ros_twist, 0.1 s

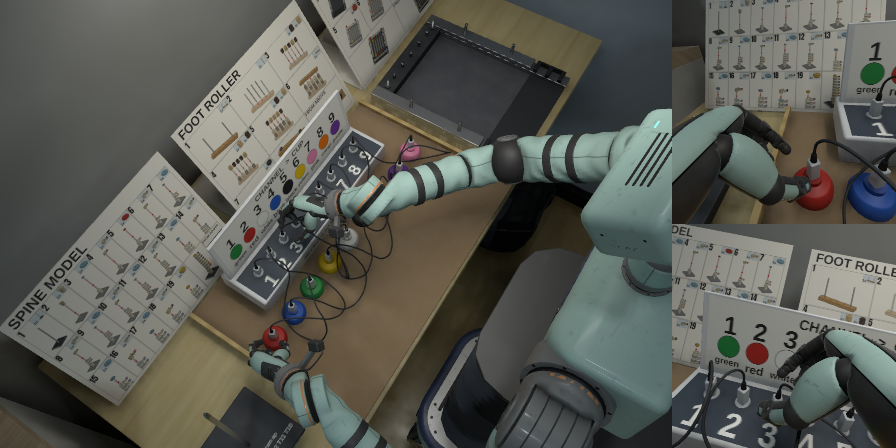R 594 94 135, 22 57 -79, 98 -17 14, 18, tips 13 18 104, 13 61 105, 5 36 62. L 505 293 79, 37 -55 -75, -86 -51 -4, 18, tips 13 -18 104, 13 -60 105, 5 -36 61. Base. Camera 161 461 1273, 29 -34 -90, -83 -56 -5

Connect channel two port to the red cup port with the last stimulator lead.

right_twist: {linear: {x: -0.116, y: -0.176, z: 0.069}, angular: {x: -0.33, y: 0.11, z: 0.05}}
right_gripper: {position: 0.018}
right_thumb: {thumb_x: 0.000, thumb_y: 0.000, thumb_z: 0.000}
right_index: {index_x: 0.000, index_y: 0.000, index_z: 0.000}
right_middle: {middle_x: 0.000, middle_y: 0.000, middle_z: 0.000}
left_twist: {linear: {x: -0.031, y: 0.024, z: 0.106}, angular: {x: 0.38, y: 0.14, z: -0.29}}
left_gripper: {position: 0.018}
left_thumb: {thumb_x: 0.000, thumb_y: 0.000, thumb_z: 0.000}
left_index: {index_x: 0.000, index_y: 0.000, index_z: 0.000}
left_middle: {middle_x: 0.000, middle_y: 0.000, middle_z: 0.000}
cmd_vel: {linear: {x: 0.000, y: 0.000}, angular: {z: 0.00}}
